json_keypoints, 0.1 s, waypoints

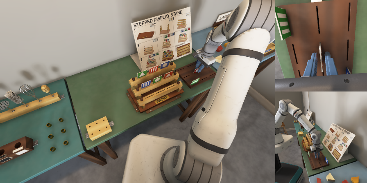R 637 -113 46, 0 0 -100, 79 61 0, 16. Camera -7 162 673, 54 10 -83, 18 -98 0
{"arm": {"points": [637.5, -113.0, 166.0, 622.8, -123.7, 46.0, 651.5, -101.3, 46.0]}}

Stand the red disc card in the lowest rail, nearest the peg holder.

{"arm": {"points": [637.0, -112.6, 166.9, 628.7, -118.4, 46.9, 644.8, -105.9, 46.9]}}
